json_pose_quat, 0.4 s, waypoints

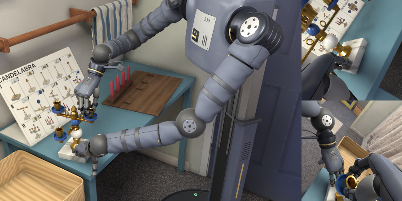R 496 -136 221, 0 1 -100, 82 57 0, 19, tips 14 29 124, 24 64 125, 6 63 125, -10 43 56, -22 42 51. L 533 -66 32, 11 -16 -98, -10 98 -17, 96, tips 15 12 123, 21 -106 124, 4 -107 125, -13 -107 122, -28 -104 102. Base. Camera 735 935 882, -36 -79 -49, -91 40 3
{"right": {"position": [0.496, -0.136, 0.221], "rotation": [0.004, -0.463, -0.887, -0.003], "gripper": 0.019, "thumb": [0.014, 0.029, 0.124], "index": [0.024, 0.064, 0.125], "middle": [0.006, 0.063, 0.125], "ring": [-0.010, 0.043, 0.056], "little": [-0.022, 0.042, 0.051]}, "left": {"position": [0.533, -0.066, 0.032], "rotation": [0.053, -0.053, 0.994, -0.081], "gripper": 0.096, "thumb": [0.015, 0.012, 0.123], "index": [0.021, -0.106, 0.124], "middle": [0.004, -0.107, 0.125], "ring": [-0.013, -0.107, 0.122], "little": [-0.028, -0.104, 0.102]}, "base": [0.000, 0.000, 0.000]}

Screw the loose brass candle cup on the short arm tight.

{"right": {"rotation": [0.003, -0.477, -0.879, 0.002], "gripper": 0.005, "thumb": [0.018, 0.048, 0.118], "index": [0.022, 0.056, 0.123], "middle": [0.006, 0.052, 0.120], "ring": [-0.011, 0.043, 0.056], "little": [-0.021, 0.041, 0.051]}, "left": {"position": [0.533, -0.066, 0.030], "rotation": [0.051, -0.052, 0.994, -0.076], "index": [0.021, -0.105, 0.124], "middle": [0.004, -0.105, 0.126]}}
